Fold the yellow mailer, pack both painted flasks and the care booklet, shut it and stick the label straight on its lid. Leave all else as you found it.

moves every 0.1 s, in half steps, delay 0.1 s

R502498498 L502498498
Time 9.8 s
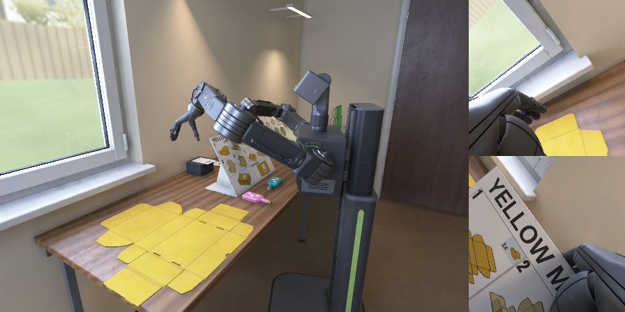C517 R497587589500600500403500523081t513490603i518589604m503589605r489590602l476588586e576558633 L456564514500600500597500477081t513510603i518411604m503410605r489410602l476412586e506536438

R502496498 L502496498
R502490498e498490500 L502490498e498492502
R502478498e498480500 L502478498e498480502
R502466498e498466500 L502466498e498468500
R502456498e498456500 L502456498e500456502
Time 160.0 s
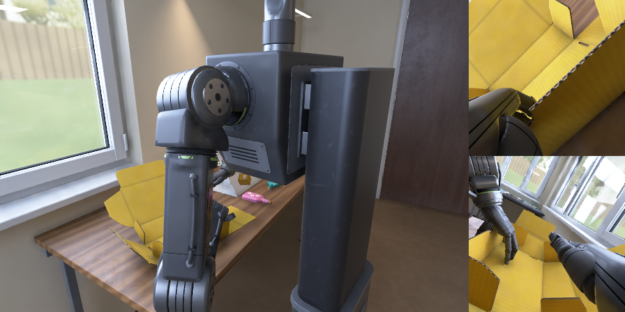C517 R480620488486587452424460449025t546587562i522621582m503629585r485622582l467604571e545537513 L473638438496600502570504429075t513503604i518414605m505417605r489414602l476415587e484588344

R454552519481500492500 Lm501520501
R484550498 Lm501519501
R511542477
R528530463504502502500
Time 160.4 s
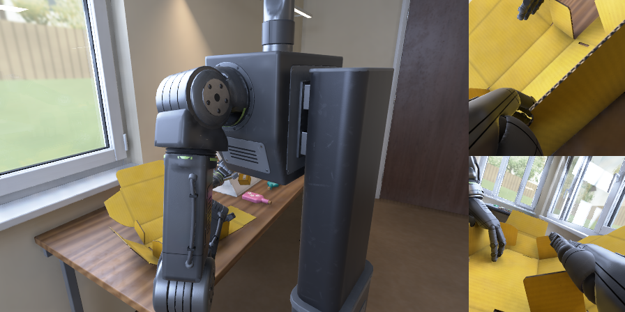C517 R473627490490581442423457453025t546587562i522621581m503629585r485622582l467604571e536547507 L473638438497600502570504429075t514503604i518414605m505417605r489414602l476415587e484589344

R539518458505502505500 Lt499500500m500518502
R544512455507500507500m500500501r500501499
R548512451509500507500r500501499l500499501 Lm500518502
R548514447507500505500r500500499l500499502 Lm501518502
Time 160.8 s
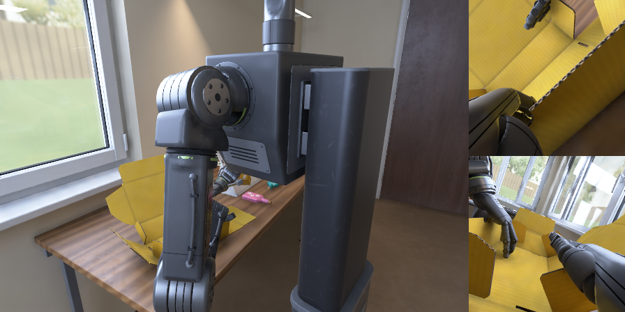C517 R478631485487582445424456453025t546587562i522621581m503629585r485623581l466605569e542548508 L473638438497600502570504429076t513503604i518414605m504416605r489414602l476415587e484588344

R549518445506500503500m500500499l500498502
R546520447504498502500m500501498r499498502 Lm501518501
R538522454507498505500l499497503
R526524465513498510500m500501498l499496505 Lm501517501
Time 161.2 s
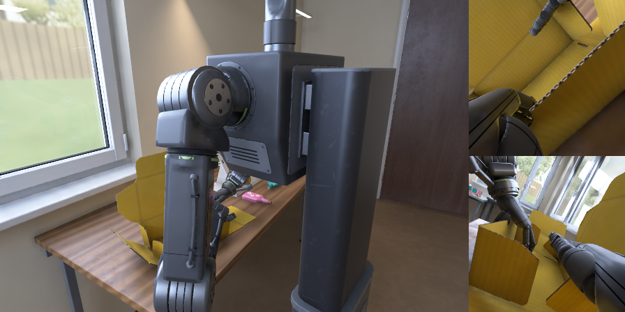C517 R486633476482584450426454450025t546587562i522621581m503628587r485620584l467606568e552548510 L473638437497600503570504429076t513503604i518414605m504415606r489414602l476415587e484589344

R515530476515500512500r500503497l499495505
R504534484515500512500l500495505
R499530492509500509500t499500500l500497503
R501528492t501499502 Lt500502500m501515501
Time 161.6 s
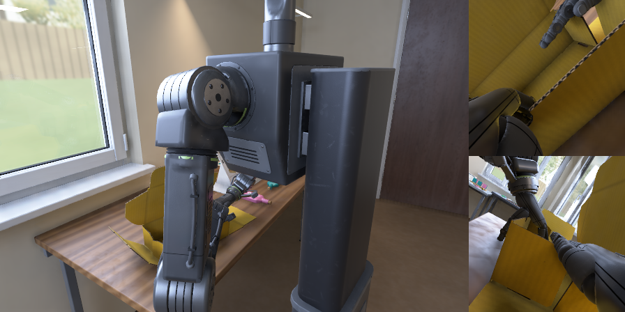C517 R488636473476587456429453447022t543590560i522621581m503627589r485621583l467602572e556550509 L473638438497600503570504429076t513503604i518414605m504416605r489414602l476415587e484588344

Rt504498503r500502498 Lt500503500
Rt507496504l499498503 Lt500503500m500515502
Rt509494505r500502498l498497504
Rt510494505i500499500r500500499 Lm500515502
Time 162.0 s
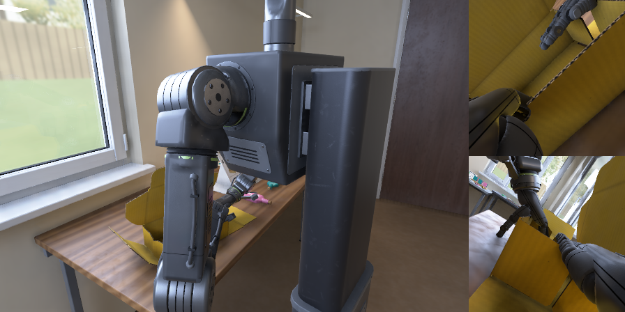C517 R487636473474586457430452446020t539592559i522621581m503627589r485623581l467603570e556551509 L473638438497600503570504429079t513506604i518414605m504415605r489414602l476415587e484588344

Rt511493506i500501499l498497504 L503512494495502493500m501515502
Rt511493506 L492490499495508493500
Rt510493506i500501498r500501499l498496505 L484462502495512493500m501514502
Rt510492506i500501499 L479432504495514493500
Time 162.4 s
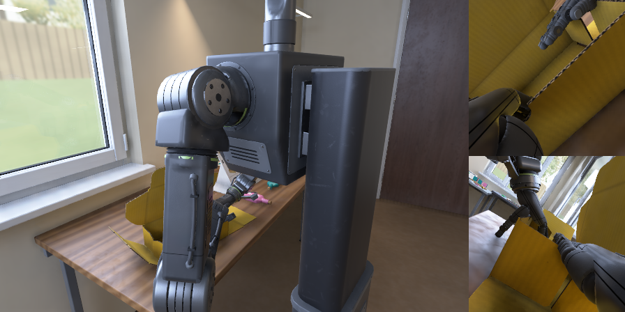C517 R487636473474586457431452447021t541590560i522621581m503627589r485621583l467605569e556551509 L473637437498600502568503427076t513507604i518414605m504421607r489414602l476415587e482588344

Ri501500500l497495505 L483410504498512498500m499495499
Rt513492505i500499501r500502498 L498406502504514500500m499488498
Rt515491505i500499500 L514412502509518505500m499488498e477494491
Rt515491505l498495505 L526422503515526510500m500492499e478490483
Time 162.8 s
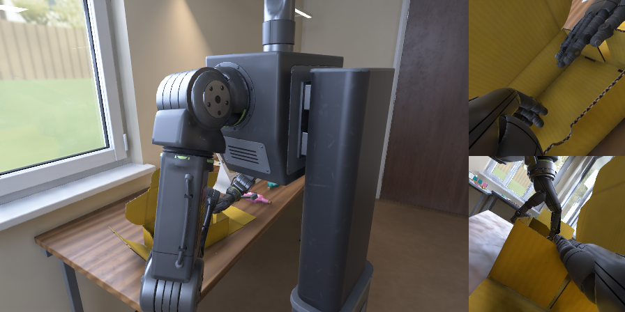C517 R487636473474586456430452447021t541590561i522621581m503627589r485622581l467603571e556551509 L471623438499600502563502422077t513507604i518414605m503420606r489414602l476415587e478588343

Rt516490505i500500499 L534434506521532512500e476488479
Rt516489505i500500501l498495505 L537444508525534513500e477488475
Rt516489505i500500501 L537448514527536513500
Rt515489505 L537452524525536513500
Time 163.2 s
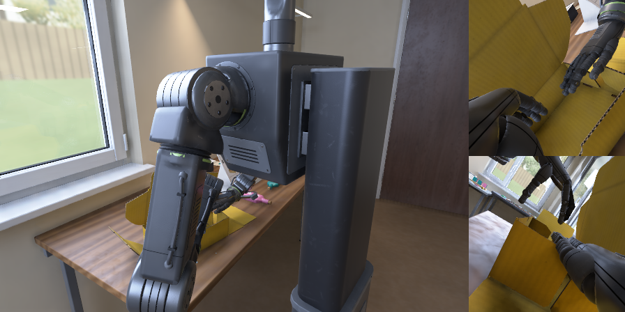C517 R487636473474586456430452447023t546588561i522621581m503627589r485622581l467602572e556550509 L476612440493599514547516413080t513507604i518414605m504414605r490414602l477415587e474586340

Rt514489505l497497504 L536456540523536511500
Rl497497503 L537464567521532509500
L532470592519528506500
Rl498494506 L508476606516520504500
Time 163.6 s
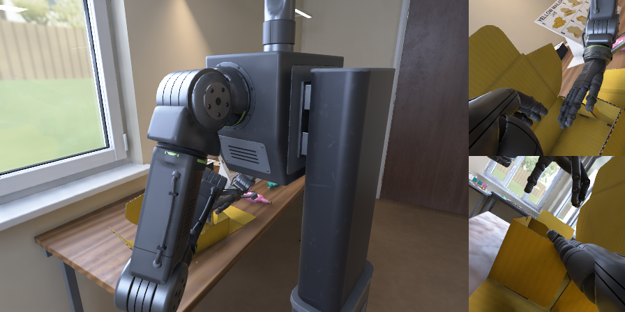C517 R487635473474586456431452447025t552586561i522621581m503627589r485622581l466604571e556550509 L482605448491595528528530409080t513507604i518414605m504414605r490414602l477415587e471587345

Rl498495505 L479478608512514503500
R509530493504500496500t506493506l498496504 L452480605510508501500
Rt505493506 L436482599e454488585
Rt504493507l498496503 L429488590e453484577
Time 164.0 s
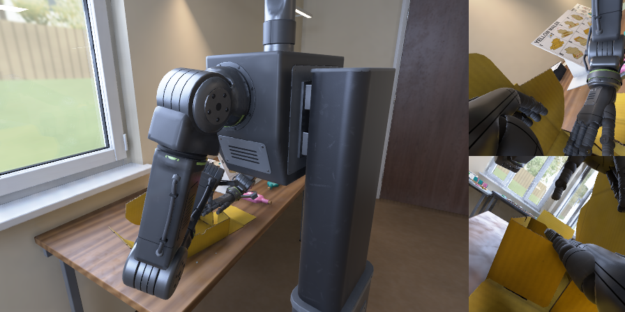C517 R487635473474586457431452446025t551586561i522621581m503627588r485622581l466603572e556550509 L479602466492593535520536409080t513507604i518414605m504414605r490414602l477415588e466587360

Rt505493507l498496503 L426496582504498500500e456480567
Rl498496503 L429508574504498500500
Rt506493506l498496503 L432520569506500501500
R507530491t507492507l498496502 L432526565506500501500r499497499
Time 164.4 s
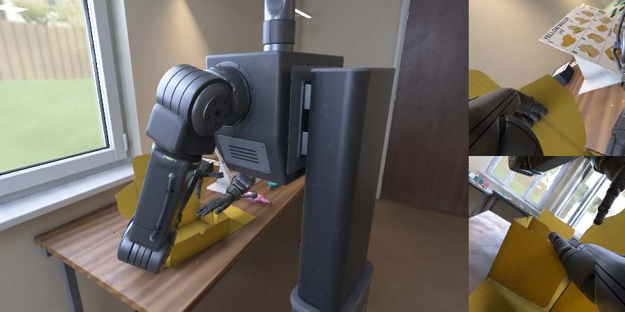C517 R487635473474587457431452446024t547587562i522621581m503627588r485622581l466603572e556550509 L468601478492593537520537410080t513507604i518414605m504414605r490416603l477415587e460584369

Rl498496502 L442526550r499496499
Rl498496502 L482508500500500500500r499495499
Rt509492505l498496502 L524488446496500500500r498496499
Rt510492505l498497501 L555472408492500499500r498497499
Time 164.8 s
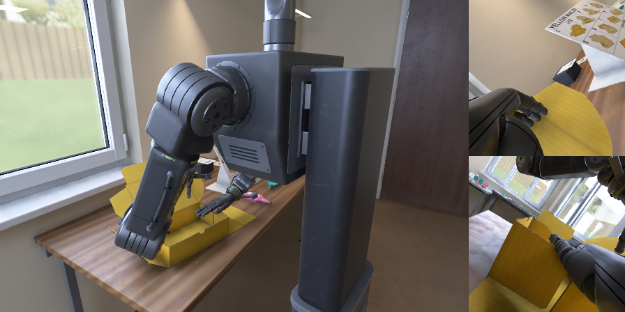C517 R487635473473586457431452446024t544587564i522621581m503627588r485622581l467603572e556550509 L460604485492592538520539410080t513507604i518414605m504414605r490413602l477415587e457583372

Rt511492504l498497500 L559470390490500499500
Rt512492503l497498500 L535472387488506497500
Rt513492503l498497500 L503476384488514497500r500501500
Rl498498501 L469480382488522499500r501502501e419448396
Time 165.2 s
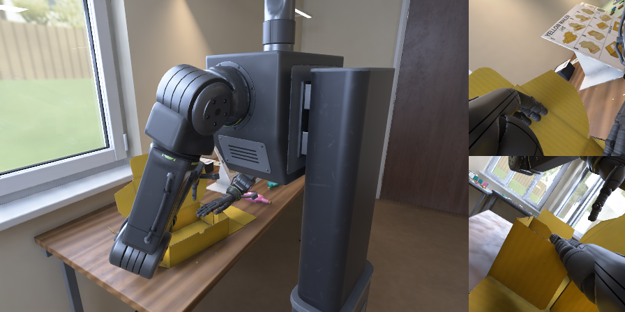C517 R488637472474587458431453445029t551582567i522621581m503627588r485622581l466604568e556551508 L467600468493594534519535408080t513507604i518414605m504414605r489412601l477415587e457583358

Rt497503498l499497502 L447484381488528499500
Rt492506496l499497503 L435486382488530499500
Rt491507496l500497504 L433486383488532499500
Rr499500500l500497505 L434488390490534499500
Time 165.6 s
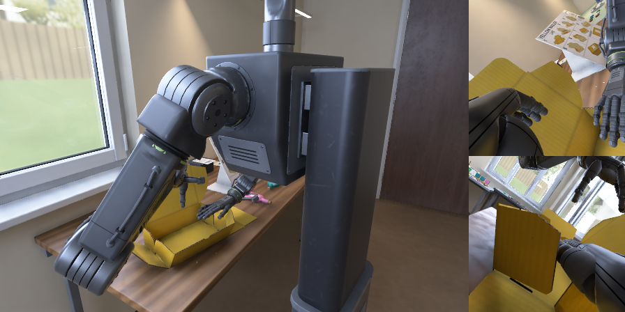C517 R488638472473587459431453445027t550584564i522621581m503627588r485622581l465604567e557551508 L459597449498596529504529404080t513507604i518414605m504414605r489414602l477415587e441569339

Rr500499500l500497506 L435488402494538497500
Rl501497506 L436492414498542496500
Rm500502497r500501498l501496507 L434494426502544496500
Rr500502498 L431494434504544496500
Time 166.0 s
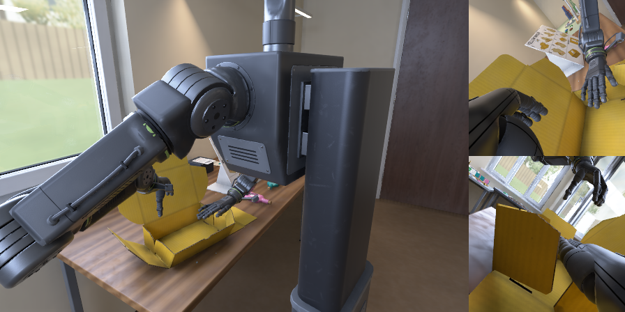C517 R488637472472587459431453445024t547587562i522621581m503627588r486620584l465606567e557551508 L449596432504597526482526405080t513507604i518414605m504414605r490414602l477415587e430547326

L429494437506544497500
L427500435509544495500
Rr500502498l500494508 L424506431511544495500
L416516424513544491500
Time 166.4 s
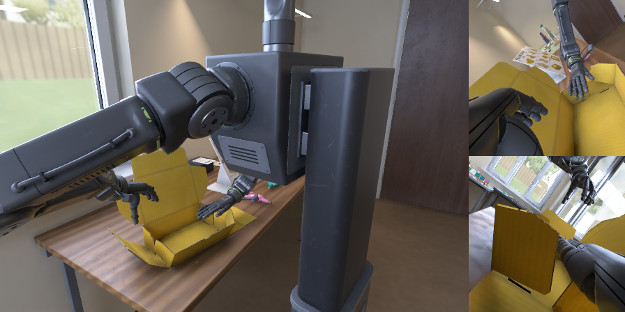C517 R488637472472587460431453445024t547587562i522621581m503627588r485622582l466606567e557551508 L437595422513596526460529413080t513507604i518414605m504414605r490414602l477415587e429538321

Rm500502497 L416520424515540492500
Rl500493509 L440516443511528493500
Rl501492509 L469508468506514497500
Rl501491510
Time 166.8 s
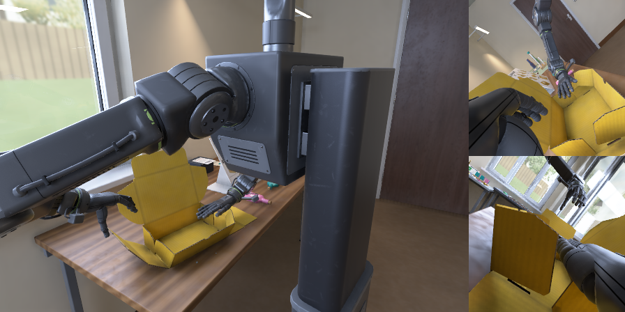C517 R488637472472587460431452445024t547588562i522621581m503627589r485622581l466606567e557551509 L426598411521593530445537425080t513507604i518414605m504414605r490414602l477415587e430539320

Rl501490511
hold
Rl500491509
hold
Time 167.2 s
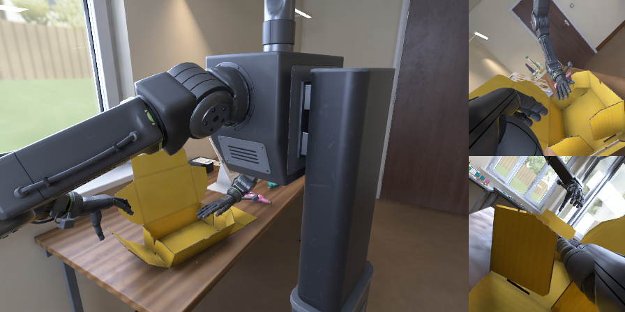C517 R487637472472587460432452445023t547588562i522621581m503627589r485622581l467603571e557551509 L425598410522593530444537426080t513507604i518414605m504414605r490414602l477415587e430539320

L510502499500502498500
Rl500492508 L547508491505504495500
Rl500492508 L587514482511506491500
L614520475513506489500
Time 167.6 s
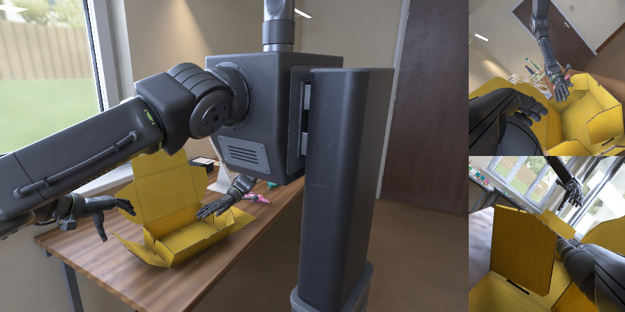C517 R487637472472587460432452445023t547588562i522621581m503627589r485622581l467602573e557551509 L428599409524592531444539427080t513507604i518414605m504414605r490414602l477415587e430540320

Rl500493508 L623522478515506490500
L623530496513506489500
R507518495493500489500l500493507 L623536516511504489500e516534502
R517512492484500482500 L621542532511504489500
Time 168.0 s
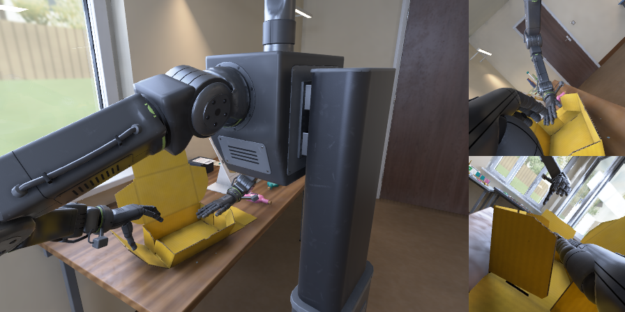C517 R487636472471587460432452445023t547588562i522621581m503627589r485622581l466604571e557551509 L449603406531588537444548433080t513507604i518414605m504414605r490414602l477415587e434539314

R528504487475500473500 L616544540509504491500
R534498484468500466500l500493507 L605552548509504493500
R534494486470502466500 L590556557507502495500
R525498489477502475500 L573558563505502495500
